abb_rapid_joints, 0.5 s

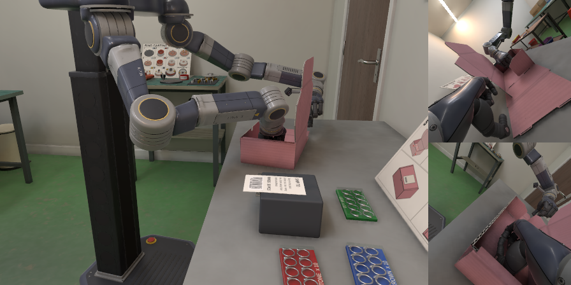R joints 36 55 -82 79 92 -67 -64, 458 -32 796, -1 11 -99, -10 99 11, 0, tips 17 41 103, 20 51 105, 6 45 63, -10 43 56, -22 41 51. L joints 36 64 -69 30 123 -93 -115, 569 208 836, 10 -48 -87, 16 87 -47, 30, tips 16 -16 107, 16 -78 108, 6 -44 74, -10 -40 66, -22 -39 60. Torso joints 534. Base. Camera 587 -973 1158, -28 91 -32, 96 29 -1
T_ROB_R: MoveAbsJ [36.3,54.6,-81.9,78.6,91.8,-67.2,-64.0], vmax, fine, tool0;
T_ROB_R: g_MoveTo 0.0;
T_ROB_R: Set_thumb [17.2,40.7,103.1];
T_ROB_R: Set_index [19.9,50.6,105.2];
T_ROB_R: Set_middle [6.2,44.9,62.8];
T_ROB_R: Set_ring [-10.0,43.2,56.0];
T_ROB_R: Set_little [-21.8,41.4,50.9];
T_ROB_L: MoveAbsJ [36.1,64.5,-68.5,29.9,123.5,-92.9,-115.0], vmax, fine, tool0;
T_ROB_L: g_MoveTo 29.8;
T_ROB_L: Set_thumb [16.0,-16.3,106.8];
T_ROB_L: Set_index [15.9,-78.3,108.0];
T_ROB_L: Set_middle [6.2,-43.9,74.1];
T_ROB_L: Set_ring [-9.7,-40.3,66.2];
T_ROB_L: Set_little [-21.5,-39.1,60.0];
Set_torso [534.4];
Set_base [0.0,0.0,0.0];

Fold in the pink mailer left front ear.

T_ROB_R: MoveAbsJ [36.0,54.1,-82.4,77.7,91.1,-66.7,-64.5], vmax, fine, tool0;
T_ROB_R: Set_thumb [19.3,52.8,97.0];
T_ROB_R: Set_index [22.0,38.9,98.2];
T_ROB_R: Set_middle [6.2,44.4,63.2];
T_ROB_R: Set_ring [-10.2,43.1,55.6];
T_ROB_R: Set_little [-21.2,40.7,51.5];
T_ROB_L: MoveAbsJ [50.2,56.8,-73.9,60.0,115.5,-75.2,-113.6], vmax, fine, tool0;
T_ROB_L: g_MoveTo 30.1;
T_ROB_L: Set_thumb [15.7,-16.2,106.8];
T_ROB_L: Set_index [15.9,-78.2,107.1];
T_ROB_L: Set_middle [6.2,-43.9,74.0];
T_ROB_L: Set_ring [-9.5,-40.3,66.9];
T_ROB_L: Set_little [-21.4,-39.3,59.3];
Set_torso [533.0];
Set_base [0.2,0.3,0.0];
